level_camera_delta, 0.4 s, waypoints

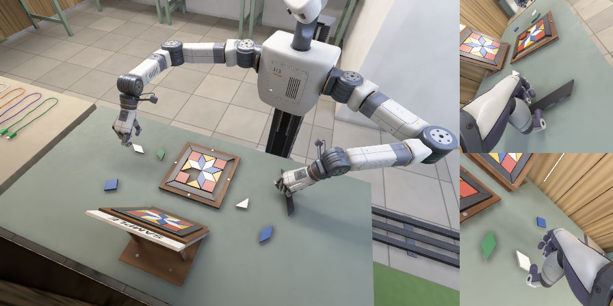R -375 722 637, 0 100 0, -30 0 -95, 23, tips 16 20 106, 16 73 108, 7 43 74, -10 40 66, -21 39 60. L 239 768 445, 0 100 0, 100 0 2, 17, tips 17 -24 107, 17 -70 108, 7 -44 74, -10 -40 66, -21 -39 59. Base. Camera 786, 2 78 63, 100 -3 0

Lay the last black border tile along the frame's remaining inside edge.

R500500500500500500499t500500500i500500500m500500499r500500500l500500500 L502514500500502500499t500500500i500500500m500500500r500500500l500500500 B500500500
